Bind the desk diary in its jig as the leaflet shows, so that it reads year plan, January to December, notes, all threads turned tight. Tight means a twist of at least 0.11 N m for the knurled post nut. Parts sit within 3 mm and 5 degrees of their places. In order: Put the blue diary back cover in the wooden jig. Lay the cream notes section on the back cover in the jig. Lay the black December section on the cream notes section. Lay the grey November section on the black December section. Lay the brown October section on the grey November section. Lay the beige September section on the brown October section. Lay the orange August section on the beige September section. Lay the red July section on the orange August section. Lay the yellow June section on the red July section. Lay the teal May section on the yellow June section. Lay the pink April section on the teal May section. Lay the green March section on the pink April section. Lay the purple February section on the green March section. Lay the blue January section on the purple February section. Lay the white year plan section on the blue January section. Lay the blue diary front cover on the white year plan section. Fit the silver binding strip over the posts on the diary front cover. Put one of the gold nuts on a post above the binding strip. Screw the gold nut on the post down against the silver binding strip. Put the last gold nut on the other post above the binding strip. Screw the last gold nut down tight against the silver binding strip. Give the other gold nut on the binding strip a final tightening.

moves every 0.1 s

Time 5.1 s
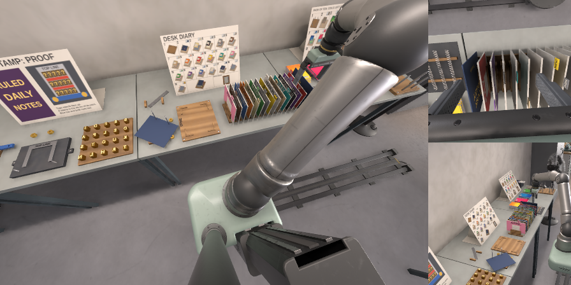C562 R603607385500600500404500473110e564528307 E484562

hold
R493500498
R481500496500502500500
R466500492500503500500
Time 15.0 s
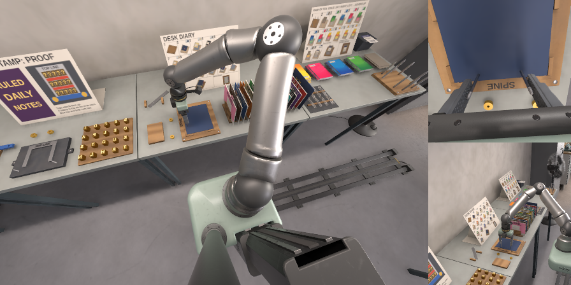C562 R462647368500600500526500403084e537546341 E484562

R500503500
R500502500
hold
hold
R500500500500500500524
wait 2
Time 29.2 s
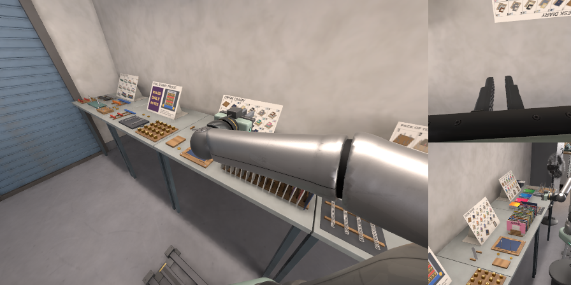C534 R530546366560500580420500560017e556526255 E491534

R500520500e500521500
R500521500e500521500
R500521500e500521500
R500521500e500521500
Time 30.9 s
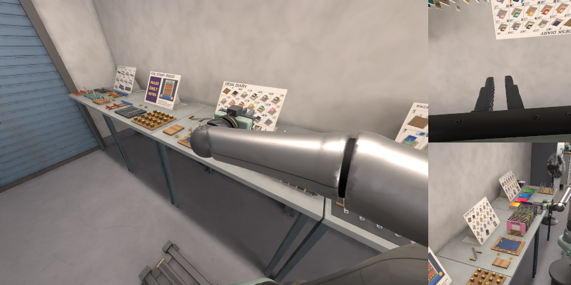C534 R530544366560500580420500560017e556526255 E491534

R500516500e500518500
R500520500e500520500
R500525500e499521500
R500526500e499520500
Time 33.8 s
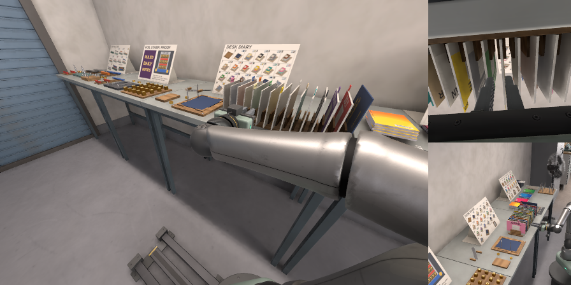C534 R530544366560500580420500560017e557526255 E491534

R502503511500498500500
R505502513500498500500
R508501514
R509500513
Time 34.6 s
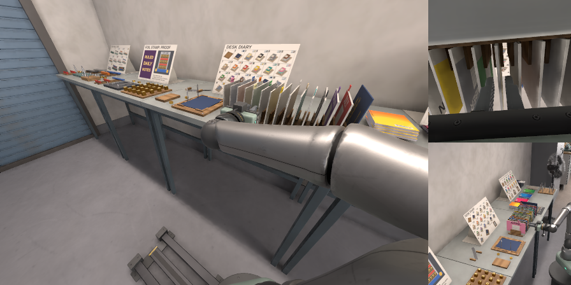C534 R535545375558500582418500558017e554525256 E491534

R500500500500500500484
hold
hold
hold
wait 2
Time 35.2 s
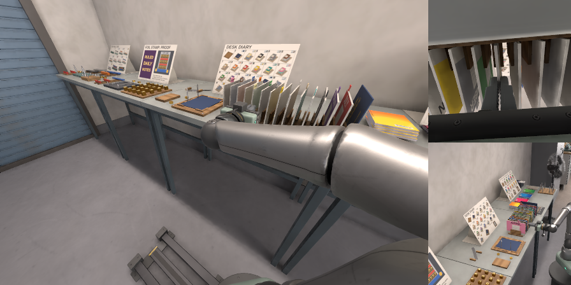C534 R535545375558500582418500558003e554525256 E491534

R500487500
R500471500
R500455500e507502499
R500443500e506501500
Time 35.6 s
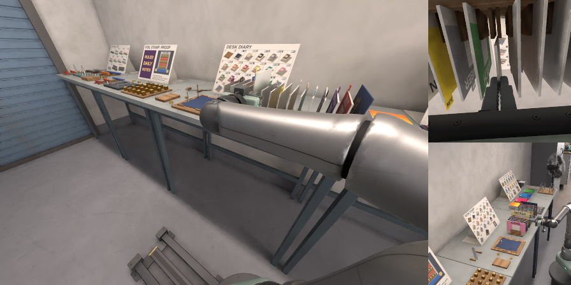C534 R535530375558501582418500558003e556526255 E491534

R500438500e501500501
R499438500501500500500e495499503
R495444503503500503500
R490453507506500506500
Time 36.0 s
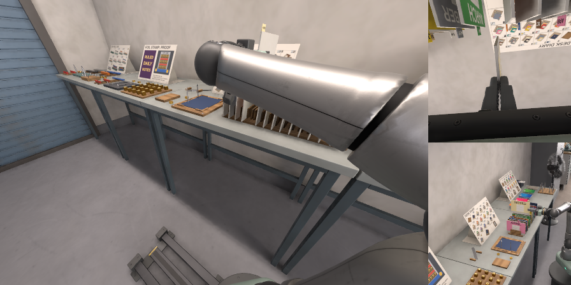C534 R533504376558501582419496558003e553525257 E491534

R478474515509500510500
R466494524511500515500
R458507529514500518500
R458511529516500520500
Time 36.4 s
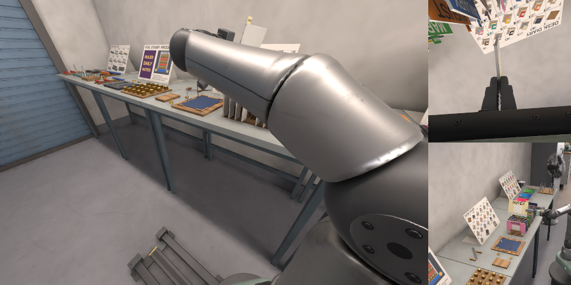C534 R518502387558500581423466555003e535523264 E491534

R458512529516500522500
R460511528516499523500
R461511527517499523500
R461511526517500523500
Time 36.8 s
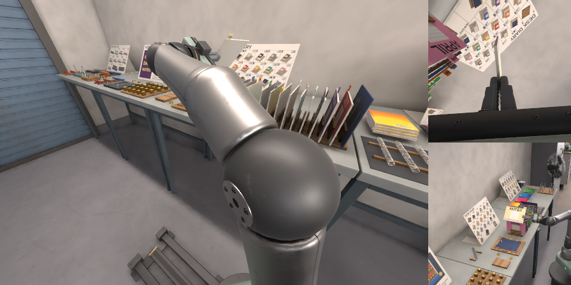C534 R501507399558500582442430541003e514526274 E491534

R460511527516500523500
R461511527516500523500
R461515527517500522500e459523527
R461520527517500521500
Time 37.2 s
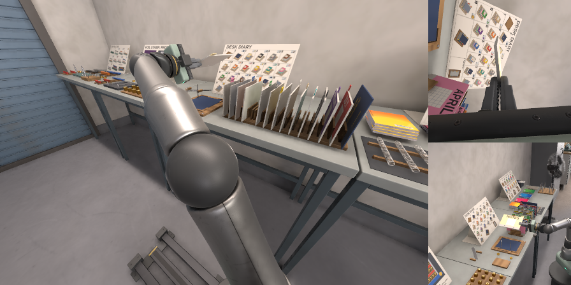C534 R486512409558501581468408524003e496535286 E491534

R464530524516499521500
R471538521514499519500
R480541514511500515500
R490540507507500510500
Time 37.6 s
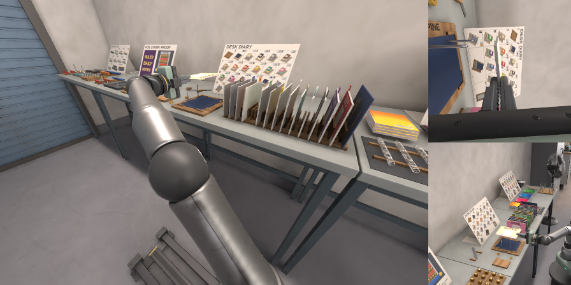C534 R472530419558500582497400502003e485544294 E491534

R496530502504500505500
R499520500
R500510500
R500503500
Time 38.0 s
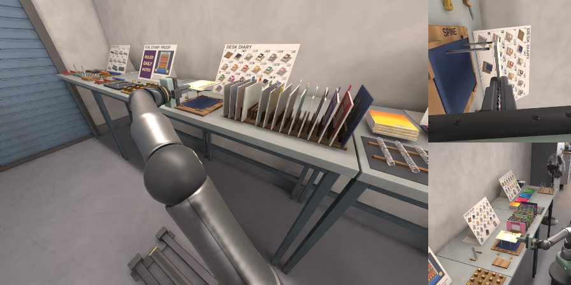C534 R472537419558500582500400500003e483544293 E491534

R500501500
hold
hold
R500501500
R500503500
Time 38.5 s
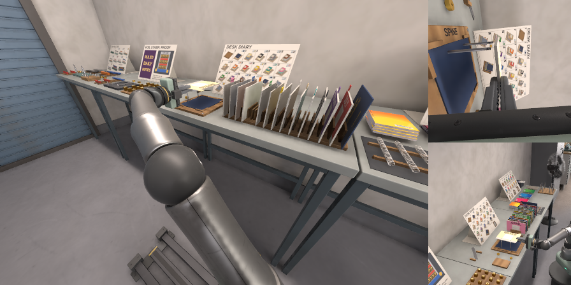C534 R472538419558500582500400500003e483544293 E491534

R500505500e497501497
R500506500e497501497
R500507500e498500498
R500507500e499500498
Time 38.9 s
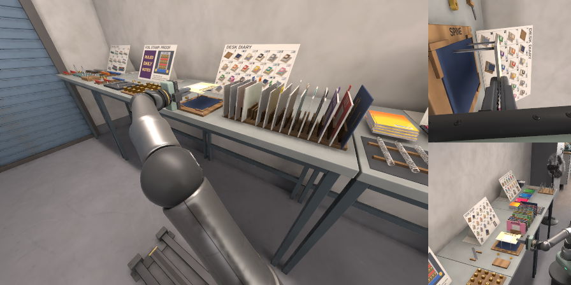C534 R472540419558500582500400500003e482544292 E491534

R500506500e499501499
hold
hold
R500499500500500500500
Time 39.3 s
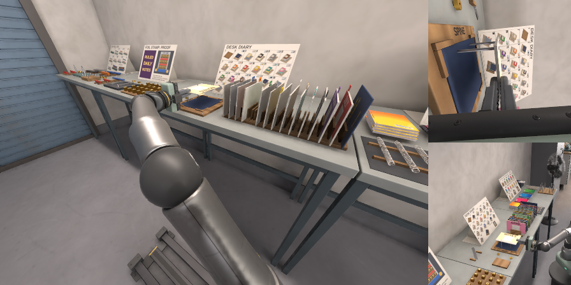C534 R472542419558500582500400500003e482544292 E491534

R500500500
R500507500
R500515500
R500521500
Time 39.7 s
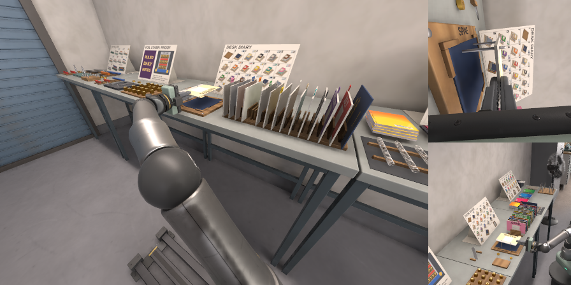C534 R472545419557498582500400498004e481545292 E491534

R500526500
R499523500
R500513500499500500510
R500507500500500500509
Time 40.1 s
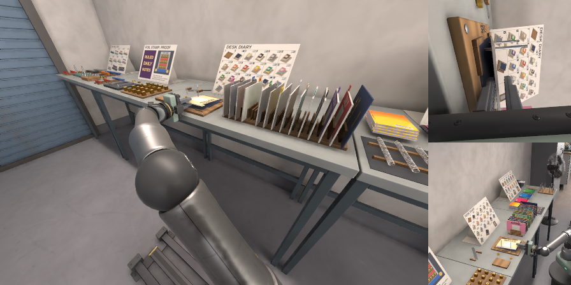C534 R472553419558500582500400500013e480545292 E491534

hold
hold
R500500498
R500500489
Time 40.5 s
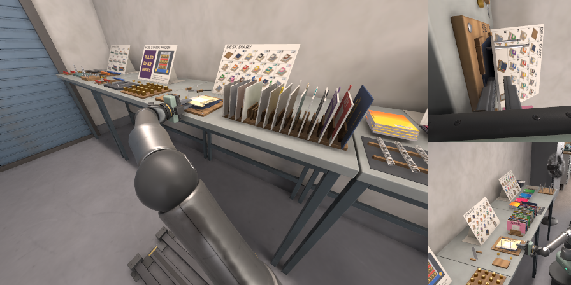C534 R472554418558500582500400500012e480545291 E491534

R500499480
R503497473
R507495472500500500504e512484476
R511496478497500497500
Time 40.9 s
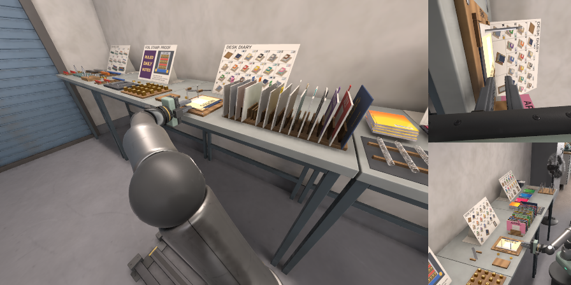C534 R474552407557500582499400501016e484540283 E491534

R515498484494500492500
R527498481492500488500
R537497474490500486500
R543497470489501485500
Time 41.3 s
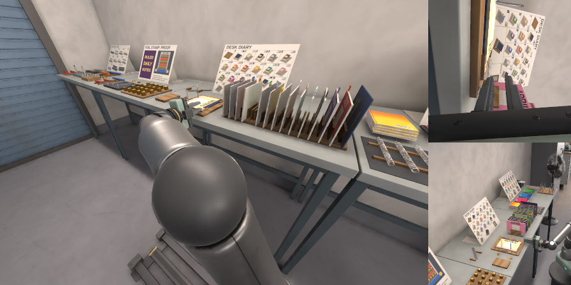C534 R487551397557500582480403514016e496532275 E491534

R544497469488501483500
R546496469488501483500
R547496469488500483500
R546497469488500483500
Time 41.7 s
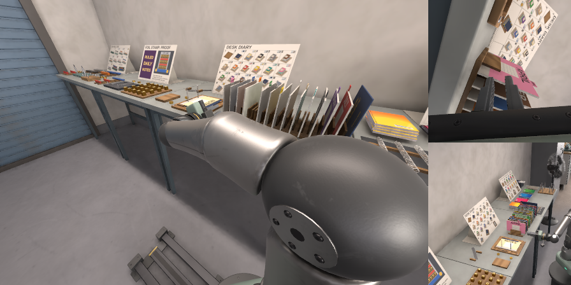C534 R506550383557500582456415530016e522524267 E491534

R546496468488501483500
R546496468488501483500e573506492
R546496469488501483500e572512491
R546496469489501483500
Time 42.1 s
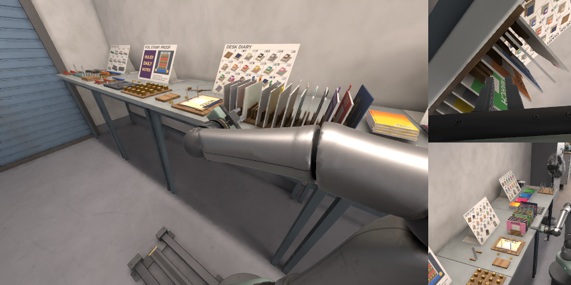C534 R526548369557500582437436544016e555526263 E491534

R547496468489501483500
R547495468488501483500
R546495469488501483500e553528472
R546496468488501483500e550532469
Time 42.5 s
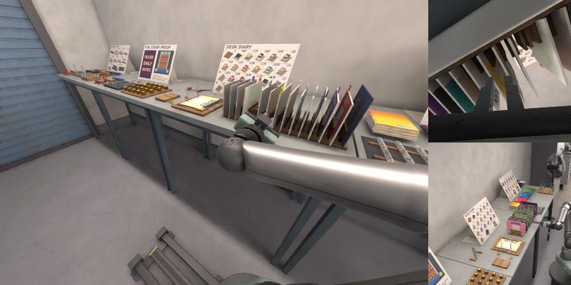C534 R546547355557500582424463553016e581536253 E491534

R546496468488501483500e544535464
R546496469489501484500e537537461
R543496471489501485500e531538461
R534497476491500487500e521532468
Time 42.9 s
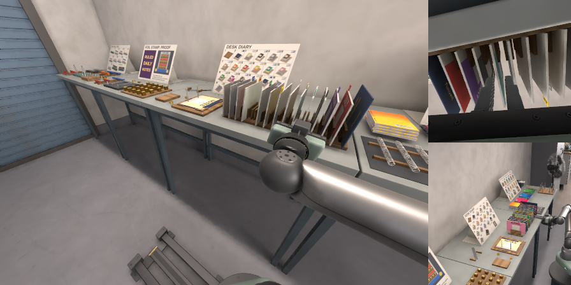C534 R565545342557500582418492557016e598553236 E491534

R523498483494500491500e513523477
R512499491497500495500
R505500497
hold
